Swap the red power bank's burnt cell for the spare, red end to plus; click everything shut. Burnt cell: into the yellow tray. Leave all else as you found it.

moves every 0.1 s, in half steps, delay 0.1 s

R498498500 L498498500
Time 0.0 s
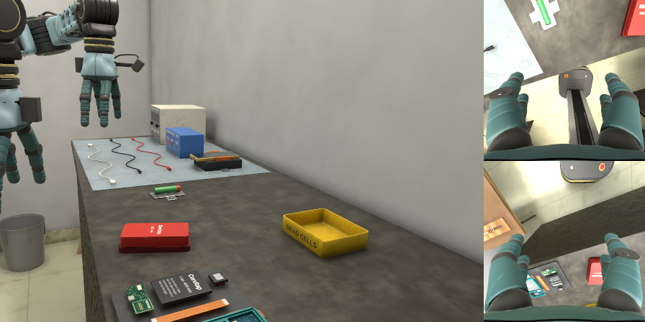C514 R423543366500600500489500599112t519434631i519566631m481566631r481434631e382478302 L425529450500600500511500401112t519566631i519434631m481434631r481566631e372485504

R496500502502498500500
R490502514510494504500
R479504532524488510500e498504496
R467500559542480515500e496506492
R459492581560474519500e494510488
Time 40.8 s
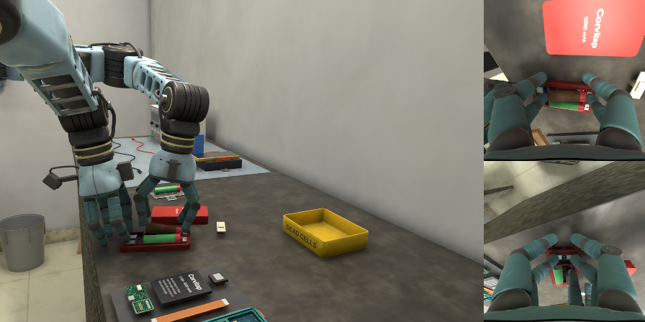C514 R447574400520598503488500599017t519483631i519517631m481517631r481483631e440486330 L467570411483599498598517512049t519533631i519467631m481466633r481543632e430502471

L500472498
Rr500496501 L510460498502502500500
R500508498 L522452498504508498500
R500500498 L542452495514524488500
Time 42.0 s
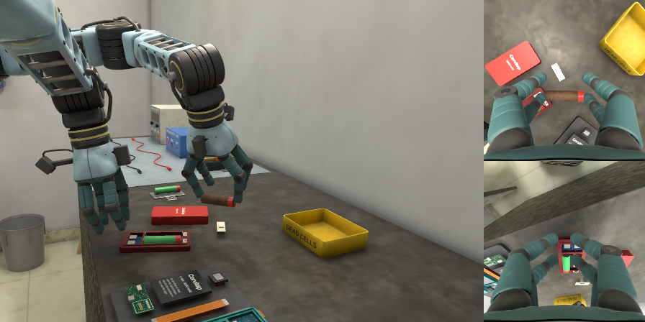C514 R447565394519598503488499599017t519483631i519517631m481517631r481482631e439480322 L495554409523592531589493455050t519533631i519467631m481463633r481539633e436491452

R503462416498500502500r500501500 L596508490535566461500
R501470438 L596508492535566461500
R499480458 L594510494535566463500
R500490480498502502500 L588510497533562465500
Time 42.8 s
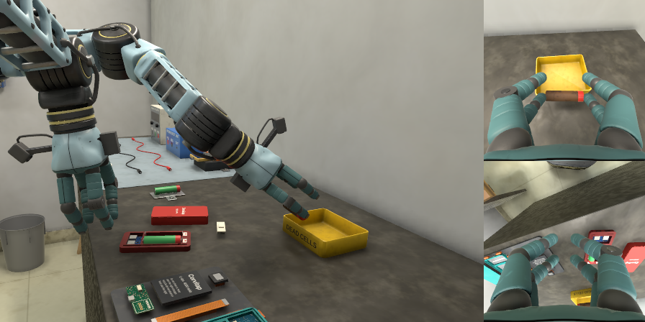C514 R449557376517599502488500599017t519483631i519517631m481517631r481483631e434475304 L529556407577559525532498405050t519533631i519467631m481463633r481539633e437495445

L504500500
L498500500500502498500
hold
hold
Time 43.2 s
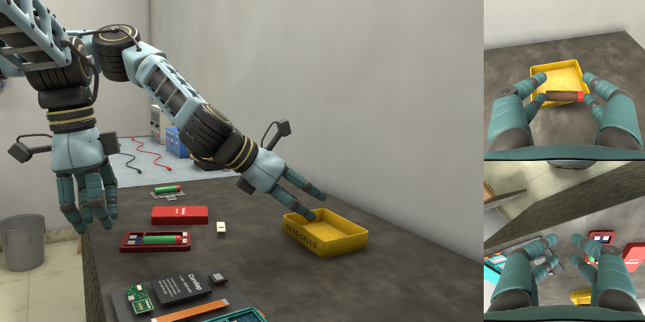C514 R449557376517599502488500599017t519483631i519517631m481517631r481483631e434475304 L531556406581555521525500403050t519533631i519467631m481463633r481539633e437495445

L498500502
hold
L498498504
L498498504
hold
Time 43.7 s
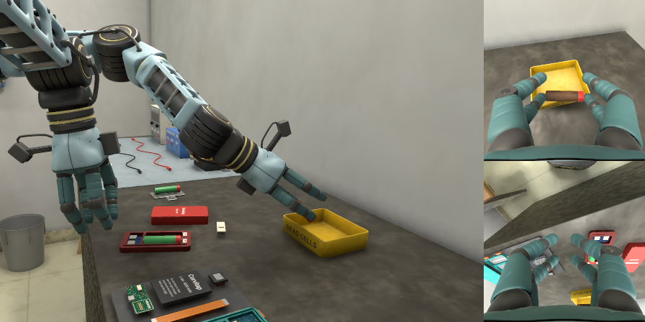C514 R449557376517599502488500599017t519483631i519517631m481517631r481483631e434475304 L531556407581555521525500403050t519533631i519467631m481463633r481539633e437496445

L496498502
hold
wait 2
L510502506500502500500
L522506514500506500500
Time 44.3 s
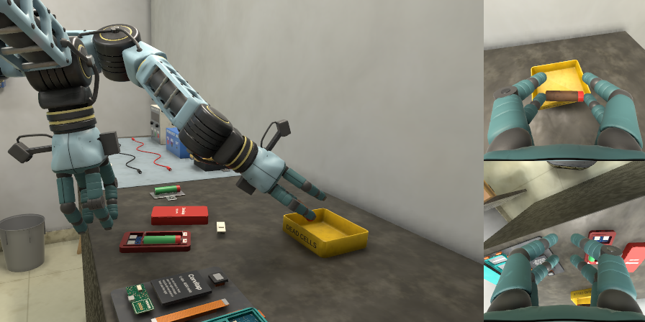C514 R449557376517599502488500599017t519483631i519517631m481517631r481483631e434475304 L531556407581555521525500403050t519533631i519467631m481463633r481539633e437495445

L544516527500510500500
L559522537500512498500
L557534533500512498500
L540542523500510498500
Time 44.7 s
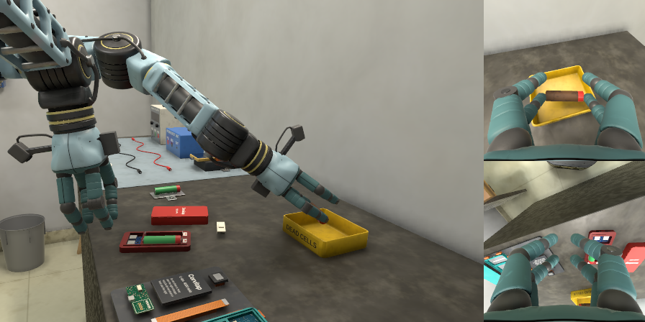C514 R449557376517599502488500599017t519483631i519517631m481517631r481483631e434475304 L540559412582555517520500402050t519533631i519467631m481463633r481539633e437499445

L524548514
L512546506
L502536502
L498524500
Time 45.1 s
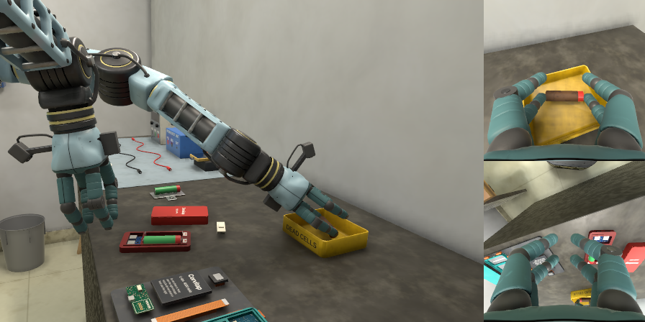C514 R449557376517599502489500599017t519483631i519517631m481517631r481483631e434475304 L545567414583555514517500401050t519533631i519467631m481463633r481539633e437507441

L496512500
hold
L496500500
hold
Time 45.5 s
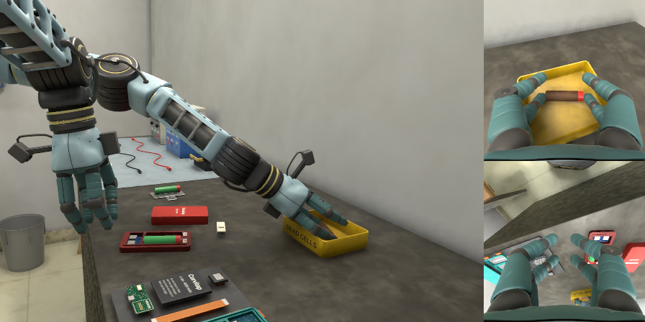C514 R449557376517599502488500599017t519483631i519517631m481517631r481483631e434475304 L545570414583554514517500401050t519533631i519467631m481463633r481539633e437510440

Lm500513499
Lm500510500r500489500
Lm500503500r500496500
Lt500501500i500499500m500499500r500501500
Lt500504500i500496500m500497500r500503500
Lt500506500i500494500m500495500r500505500
Lt500510500i500490500m500491499r500510499
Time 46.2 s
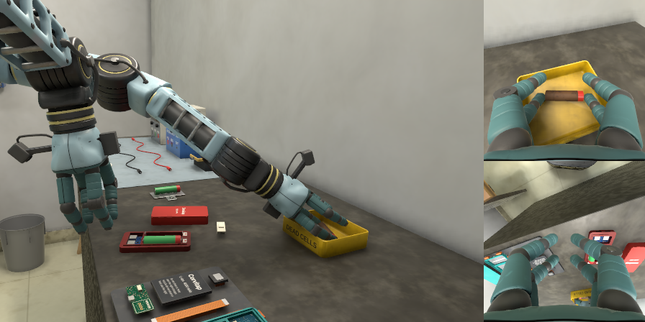C514 R449557376517599502488500599017t519483631i519517631m481517631r481483631e434475304 L545570414583554514517500401052t519534631i519466631m481461633r481541633e437510439

Lm500490498r500512498
Lm500491498r500512498
L496496502m500493498r500509498
L494486502r500504499
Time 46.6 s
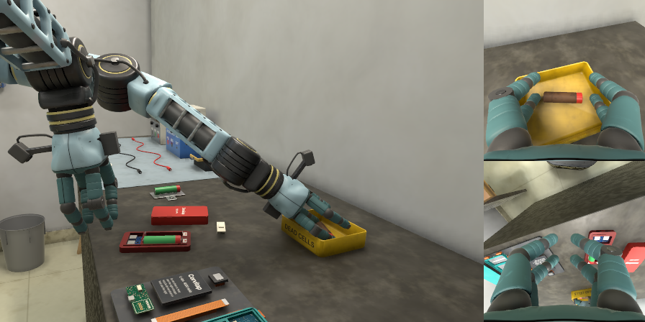C514 R449557376517599502488500599017t519483631i519517631m481517631r481483631e434475304 L545571414583554514517500401070t519543631i519457631m481452632r481551631e437510439

L492472500m500496498
L486454498e502458518
L476440498m500504500r500499500
L454432497m500507501r500496500
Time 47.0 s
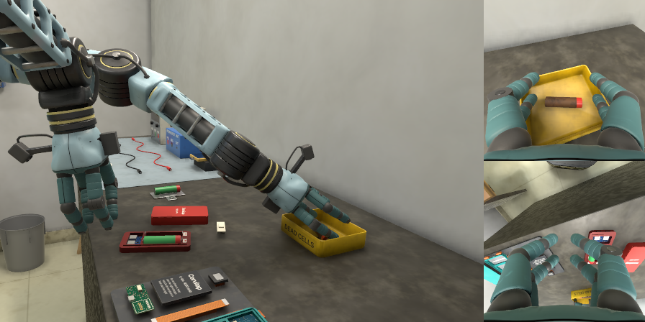C514 R449557376517599502488500599017t519483631i519517631m481517631r481483631e434475304 L544567414583554514516500401071t519544631i519457631m481448630r481554631e437506442

L430432499498496502500m500507501r500493500
L414448513490484506500r500491500
L409466532480466510500
L401486556470448514500
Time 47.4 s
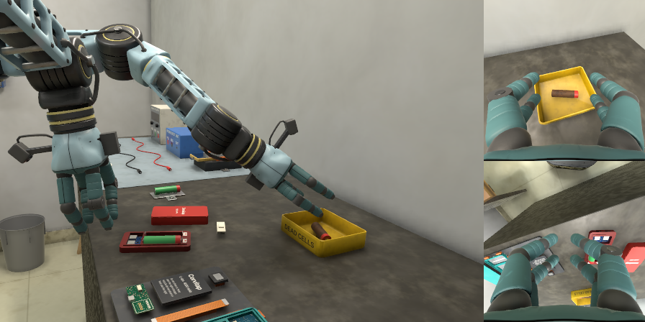C514 R449557376517599502488500599017t519483631i519517631m481517631r481483631e434475304 L534555414582555515519498402071t519544631i519457631m481455631r481548631e436493452

L395498574462436519500
L389504586458430523500
L387506588456428523500e469486573
L387506590458428525500
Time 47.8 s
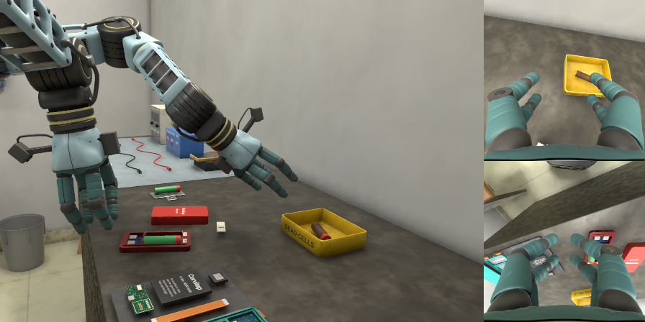C514 R449557376517599502488500599017t519483631i519517631m481517631r481483631e434475304 L516554425569567528552482416071t519544631i519456631m481455631r481545631e432489464

L387506590458426525500
L389506590458426525500
L389506590458426525500
L387508590456426525500
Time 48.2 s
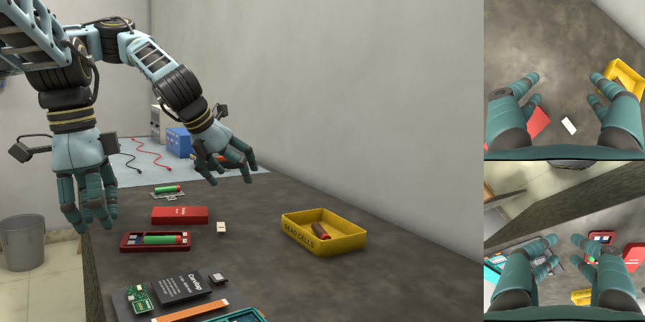C514 R449557377517599502488500599017t519483631i519517631m481517631r481483631e434475304 L495556441545583533584473453071t519544631i519456631m481455631r481544631e424487479

L387508590456426523500
L388508592456428523500
L388506592458428525500
L393506586458430525500
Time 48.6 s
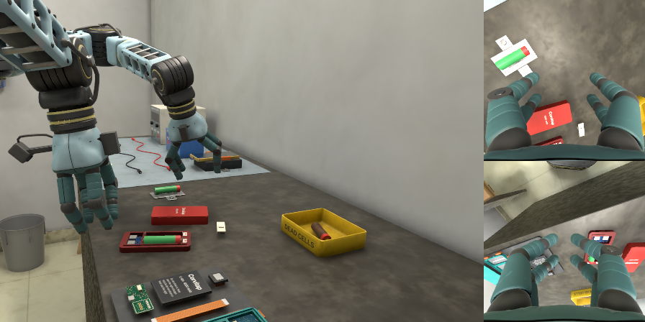C514 R449557377517599502488500599017t519483631i519517631m481517631r481483631e434475304 L475558457521595523598479500071t519544631i519456631m481455631r481544631e408491495

L403508578462434523500
L425520559472450516500
L449532541482468512500
L472538520492484506500
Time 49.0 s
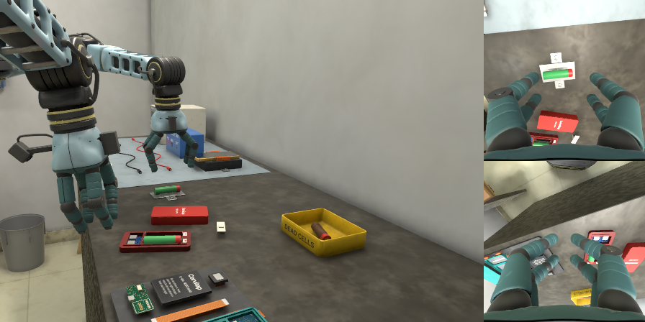C514 R448557377517599502488500599017t519483631i519517631m481517631r481483631e434475304 L458559470503600504591495541071t519544631i519456631m481455631r481544631e390496505

L486536508
L494524502
hold
L498500500500500500500
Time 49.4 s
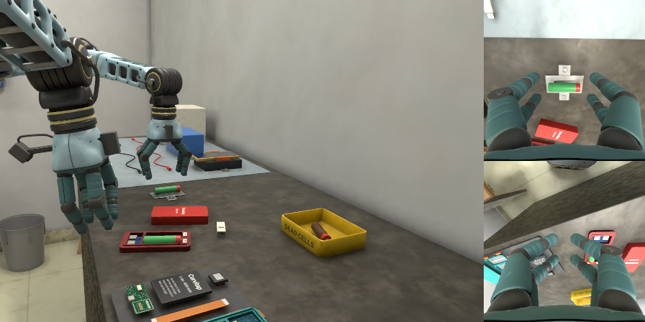C514 R449557377517599502489500599017t519483631i519517631m481517631r481483631e434475304 L454566473500600500588500547071t519544631i519456631m481455631r481544631e386499506

L498498498
hold
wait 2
L498498496
L498496494
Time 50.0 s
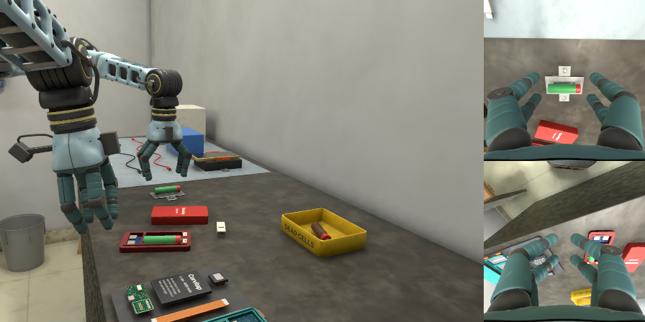C514 R449557377517599502488500599017t519483631i519517631m481517631r481483631e434475304 L454566473500600500588500547071t519544631i519456631m481455631r481544631e386499506

hold
hold
hold
Rt500504500i500497500m500496500r500504500 L498508498
Rt500505500i500495500m500495500r500505500 L498518498
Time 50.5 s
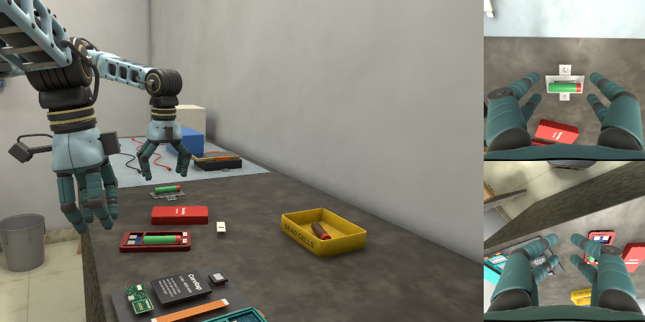C514 R449557377517599502488500599017t519483631i519517631m481517631r481483631e434475304 L454566473500600500588500547071t519544631i519456631m481455631r481544631e387499506

Rt500505500m500495500r500505500 L498528500500498500500
Rt500505500i500495500m500495500r500505500 L500532500
Rt500505500i500495500m500495500r500505500 L500528498
Rt500505500i500495500m500495500r500505500 L500520498e508496496
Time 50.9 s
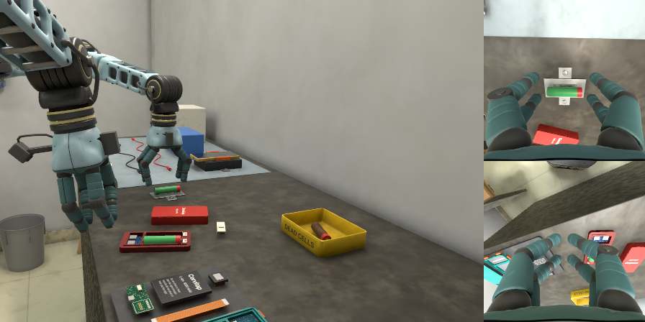C514 R449557377517599502488500599007t519489631i519512631m481512631r481488631e434475304 L454570473500600500588500548071t519544631i519456631m481455631r481544631e387499506

Rt500505500i500495500m500495500r500505500 L498510498
Ri500495500m500495500r500505500
Rt500504498i500495498m500495498r500505498
Rt500505498i500494497m500493497r500507497
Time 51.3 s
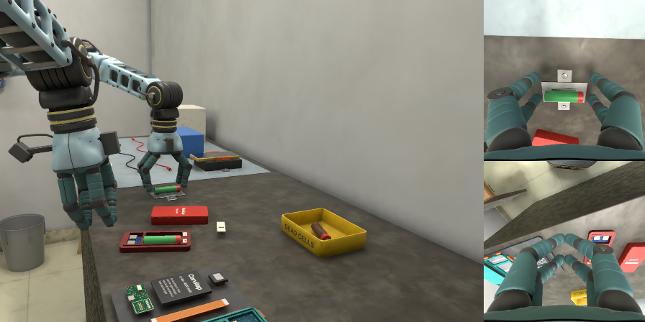C514 R449557377517599502488500599000t519494632i519508631m481507631r481493631e435475304 L455573473500600500588500548071t519544631i519456631m481455631r481544631e388499506

Ri500494497
Lm500508500r500493500
Ri500494498 Lm500511500r500489500
Lm500511500
Ri500495498r500505498 Lm500510500r500491500
Rt500503498m500495497 Lm500511499r500490500
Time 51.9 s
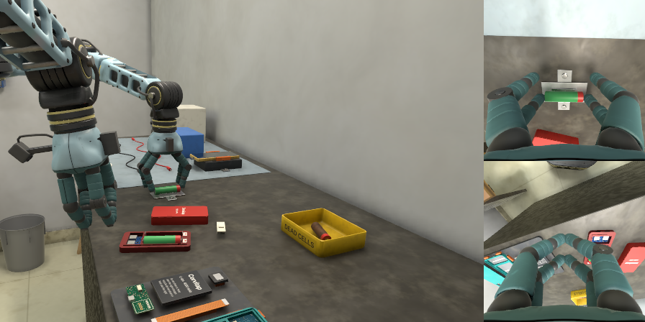C514 R449557377517599502488500599000t519495631i519507631m481506631r481494631e435475304 L455573473500600500588500548071t519544631i519456631m481462631r481539631e388499506

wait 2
Rm500495498
hold
Lr500489499
Rt500503499
Ri500496498
Rm500495498
Rr500504498
L498496498
Rt500502499 L498486498
L498472496
Ri500496498r500504498 L500452486
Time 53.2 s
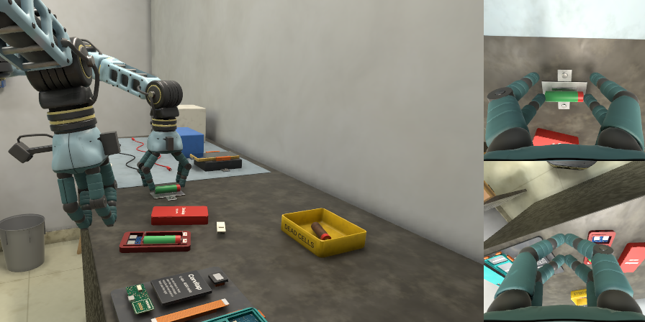C514 R449557377517599502488500599000t519494631i519507631m481507631r481494631e435475304 L455572473500600500588500548071t519544631i519456631m481462631r481539631e388499506

Rm500496498 L503442470500504500500
L511452436500510498500
L516474400500518496500
L522490372502524494500e583476463
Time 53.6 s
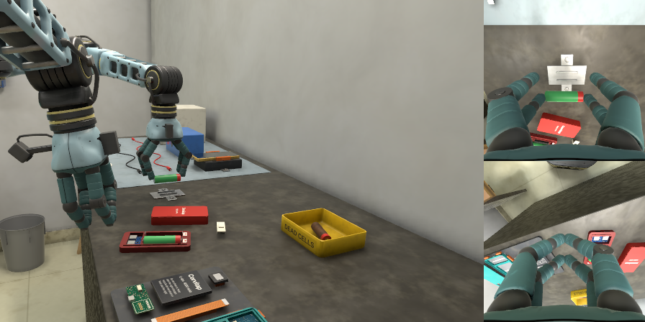C514 R448557377517599502488500599000t519494631i519507631m481507631r481494631e435475304 L456564466501600500589499545071t519544631i519456631m481462631r481539631e390497506

L524496356502526494500e597474448
L525498350502526492500e603472434
L525498346500526492500
Ri500497498 L525498348500526492500
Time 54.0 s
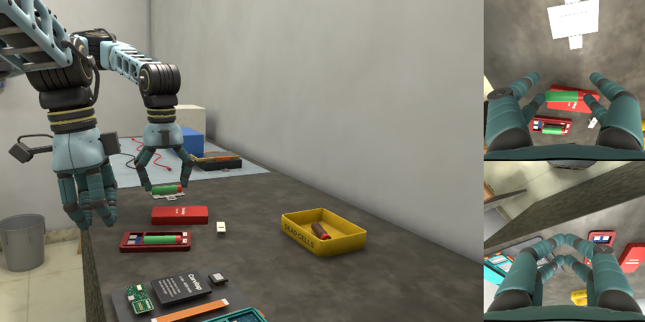C514 R449557377517599502489500599000t519494631i519507631m481507631r481494631e434475304 L461563441505600502595495530071t519544631i519456631m481462631r481539631e406493497

L524498354500526492500
Rr500503498 L520502376500522494500
L514506400500518494500
L509516436500512496500
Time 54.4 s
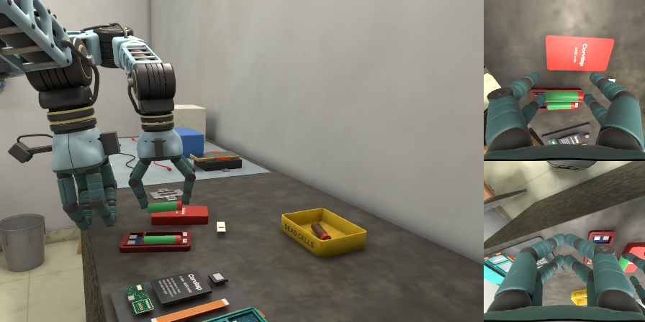C514 R449557377517599502489500599000t519495631i519508630m481507631r481494631e434475304 L466563417509600502598491516071t519544631i519456631m481462631r481539631e422491482

L503522466
Rt500502499 L502518488498502498500
hold
L498502500
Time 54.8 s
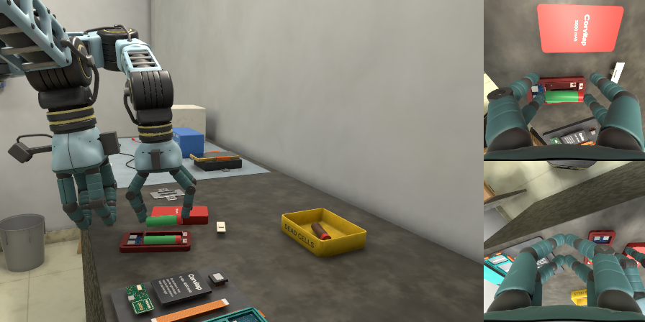C514 R449557377517599502488500599000t519495631i519508630m481506631r481493631e434475304 L467567411510599501599490512071t519544631i519456631m481462631r481539631e427492475

Rm500497498
hold
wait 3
L498498502
hold
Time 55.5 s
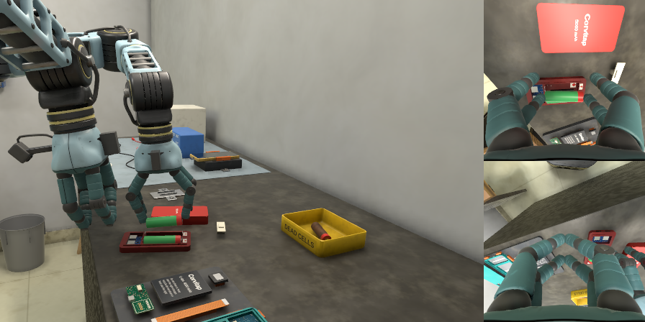C514 R449557377517599502488500599000t519495631i519508630m481507630r481494630e434475304 L467567411510599501599490512071t519544631i519456631m481462631r481539631e427493476

hold
hold
R494502510500500502500 L498510500
R488504524500498506500 L498518498500498500500
R477510546498498510500e517508550 L496524498
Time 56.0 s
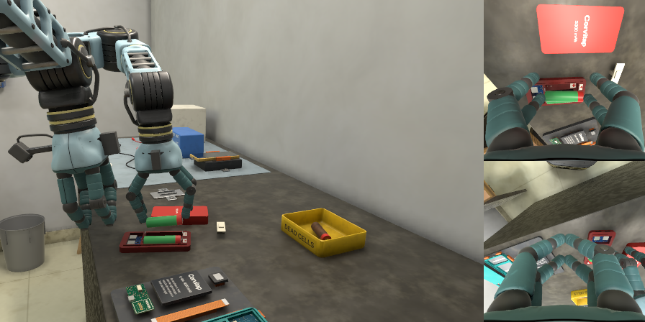C514 R448557377517599502488500599000t519495631i519508630m481507630r481494630e435476304 L467567411510599501599490512071t519544631i519456631m481462631r481539631e427493476

R469514565498498516500e519512568 L496520500
R463518577498500518500 L496516500500500506500
R463518579498500518500 L496510500498500510500
R469514565498500516500 L498508500498500514500
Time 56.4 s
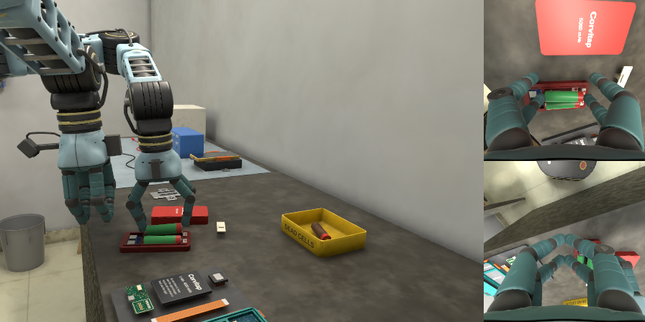C514 R444559387508600501488500599000t519495631i519508630m481507630r481494630e438478315 L467571411509600501599491513071t519544631i519456631m481462631r481539631e427494475

R477510544 L500506500498500514500
R486504522500498506500 L500506500498500510500
R492500508 L498502498500500506500
L498502498
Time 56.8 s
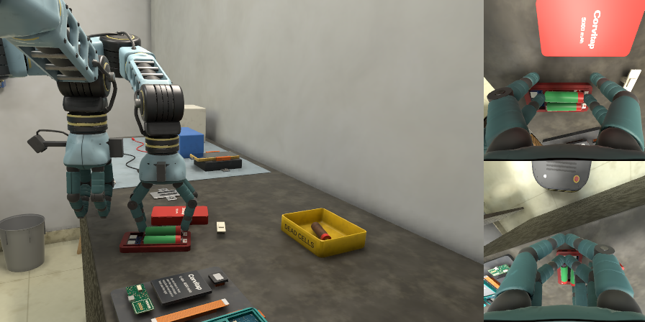C514 R439562396501600499488501599000t519495631i519508630m481507630r481494630e439481324 L467572411502600500599498513071t519544631i519456631m481462631r481538631e428496474

R498500500502500500500
Rt500501499
hold
Lm500508499r500492499
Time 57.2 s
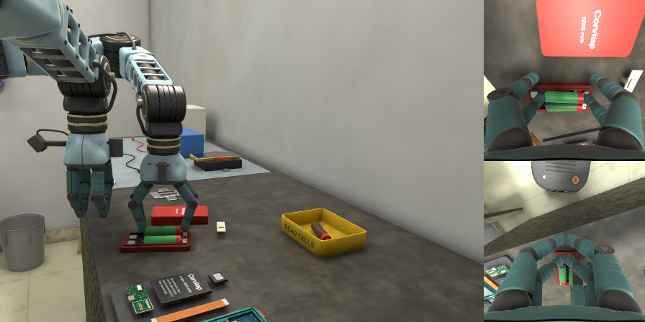C514 R439562397500600500487500599000t519494630i519508630m481507630r481494630e439482325 L467572411500600500599500513071t519544631i519456631m481462631r481538631e428496474

Rt500502499 Lm500503500r500497500
L498500498t500498500i500501500m500501500r500499500
L498490498m500501500r500499500
L500478500500502500500t500498500m500501500r500499500
L506468500500510500500i500501500
L516466502500522500500
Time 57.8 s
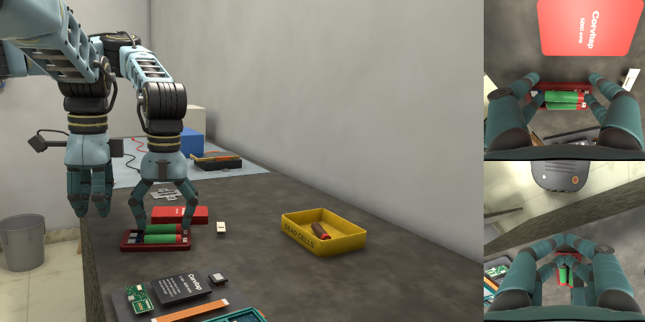C514 R439562397500600500487500599000t519494630i519507630m481507630r481494630e439482324 L467570411500600500599500512069t519542631i519457631m481461631r481540631e428495474

L528474506500542500500m500497500r500503500
R500500498 L540486507500560500500
R510502502 L550492509500576500500
R522504506 L556494511500584500500e512506478
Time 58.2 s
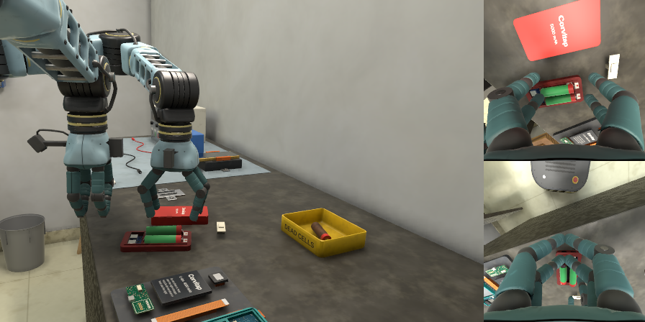C514 R439562397500600500487500599000t519494630i519507630m481507630r481494630e439482324 L473566412500600500599500485068t519542631i519457631m481459631r481541631e428494473

R536506511 L560494513500588498500e514504474
R544506515 L562494513500590498500
R548508517 L560494513500590498500
R552508517 L558494511500588498500
